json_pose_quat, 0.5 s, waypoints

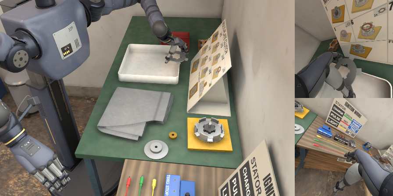R 415 -447 1052, 0 0 -100, 100 0 0, 96, tips 15 -12 123, 21 106 124, 4 106 125, -13 107 122, -28 104 102. L 413 427 938, -3 3 -100, -41 -91 -2, 96, tips 15 22 117, 21 -114 120, 4 -113 122, -12 -109 121, -28 -106 101. Camera 892 -688 1705, -39 65 -65, 87 49 -4
{"right": {"position": [0.415, -0.447, 1.052], "rotation": [0.000, 0.707, 0.707, 0.000], "gripper": 0.096, "thumb": [0.015, -0.012, 0.123], "index": [0.021, 0.106, 0.124], "middle": [0.004, 0.106, 0.125], "ring": [-0.013, 0.107, 0.122], "little": [-0.028, 0.104, 0.102]}, "left": {"position": [0.413, 0.427, 0.938], "rotation": [0.013, -0.978, 0.208, 0.019], "gripper": 0.096, "thumb": [0.015, 0.022, 0.117], "index": [0.021, -0.114, 0.120], "middle": [0.004, -0.113, 0.122], "ring": [-0.012, -0.109, 0.121], "little": [-0.028, -0.106, 0.101]}}

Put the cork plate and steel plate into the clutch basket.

{"left": {"position": [0.459, 0.307, 0.939], "rotation": [0.015, -0.924, 0.382, 0.015], "thumb": [0.014, 0.019, 0.119], "index": [0.021, -0.109, 0.121], "middle": [0.004, -0.110, 0.122]}}
